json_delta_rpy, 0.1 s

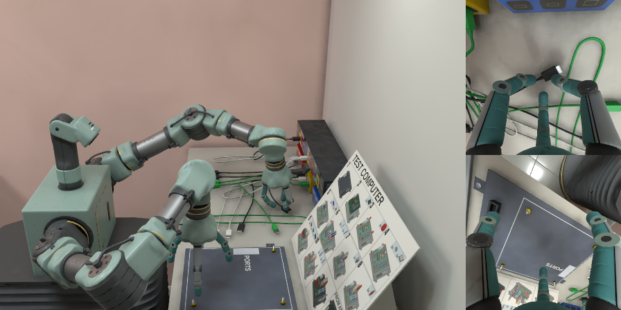R 388 -272 83, 0 0 -100, 0 100 0, 142, tips 0 -82 147, 71 41 147, -71 41 147. L 628 128 29, 16 21 -97, 54 -84 -9, 29, tips 0 24 147, 19 -11 147, -19 -11 147. Base. Camera 446 -1233 805, 2 91 -41, 100 -2 0

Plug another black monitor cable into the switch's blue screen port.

{"left": {"position": {"x": 2.6, "y": -0.2, "z": -0.6}, "rotation": {"roll": -3.8, "pitch": 0.2, "yaw": 0.0}}}
